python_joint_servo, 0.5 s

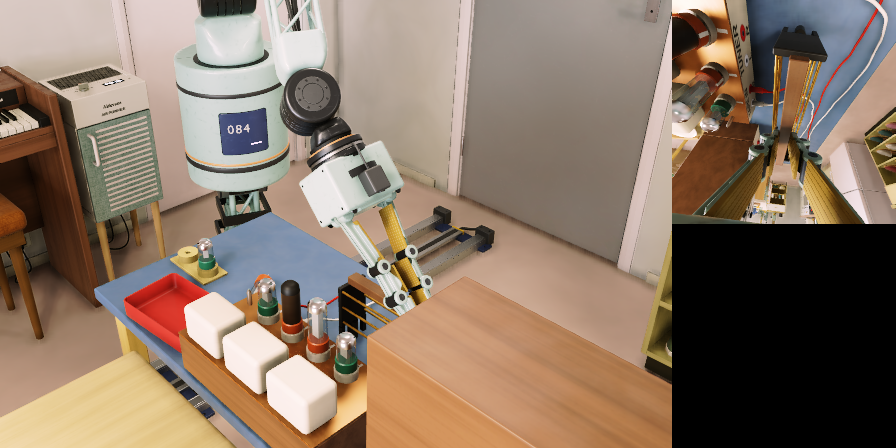R joints 2 53 89 93 17 -113, 1104 69 148, 61 28 -74, -42 91 0, 19. Torso joints 156. Base. Camera 1890 -290 797, -82 25 -51, 30 95 -2
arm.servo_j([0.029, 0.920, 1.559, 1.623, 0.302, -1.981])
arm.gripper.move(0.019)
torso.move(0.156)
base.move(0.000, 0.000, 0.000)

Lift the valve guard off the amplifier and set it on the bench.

arm.servo_j([0.030, 0.931, 1.561, 1.655, 0.302, -2.016])
arm.gripper.move(0.000)
